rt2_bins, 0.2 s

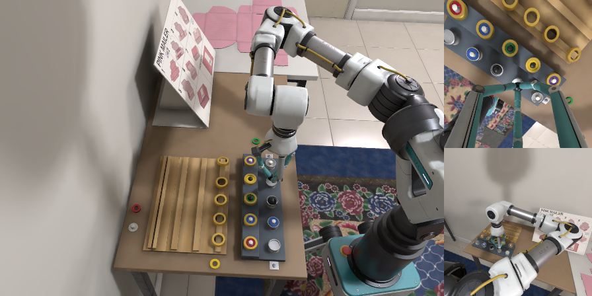R 412 -146 57, 0 0 -100, -8 -100 0, 9, tips 0 -12 199, 10 5 199, -9 5 199. Camera 651 394 907, -10 -61 -79, -99 14 2

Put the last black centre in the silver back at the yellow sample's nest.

0 128 128 122 128 128 128 255 128 129 128 128 128 128 127 127 128
